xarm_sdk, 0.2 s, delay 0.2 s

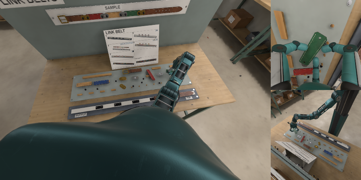R 658 -112 48, 0 0 -100, -100 -8 0, 40, tips 0 -34 138, 22 13 135, -22 13 135. Base. Head 19 62. Camera 86 21 713, 44 15 -88, 33 -95 0
arm.set_servo_cartesian([658.1, -112.0, 48.5, -179.9, -0.1, -85.3])
arm.set_gripper_position(231)
arm.move_thumb(0.0, -33.6, 138.1)
arm.move_index(22.1, 12.8, 134.9)
arm.move_middle(-22.4, 12.9, 134.9)
base.move(0.0, 0.0, 0.0)
head.move(19.0, 62.4)

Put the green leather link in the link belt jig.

arm.set_servo_cartesian([652.4, -106.7, 46.4, -180.1, 0.0, -84.3])
arm.set_gripper_position(144)
arm.move_thumb(0.0, -29.2, 136.5)
arm.move_index(20.2, 11.4, 133.9)
arm.move_middle(-20.2, 12.4, 133.9)
base.move(-0.1, 0.0, 0.0)
head.move(18.9, 62.4)
